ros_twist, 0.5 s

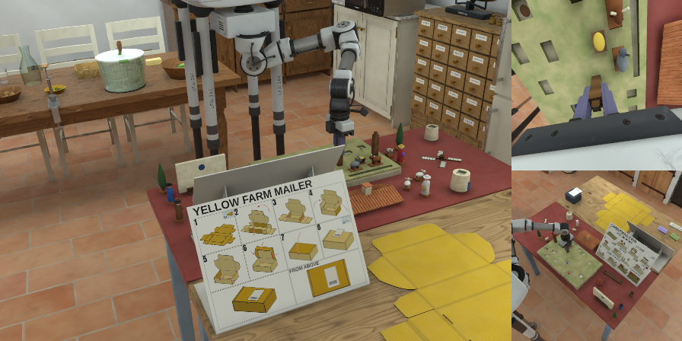R 695 112 86, 0 1 -100, 100 -3 0, 17. Base. Camera 2059 -751 847, -82 33 -46, 40 92 -5

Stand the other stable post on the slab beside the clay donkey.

twist: {linear: {x: 0.000, y: 0.000, z: -0.001}, angular: {x: 0.00, y: 0.00, z: 0.00}}
gripper: {position: 0.032}
cmd_vel: {linear: {x: 0.000, y: 0.000}, angular: {z: 0.000}}
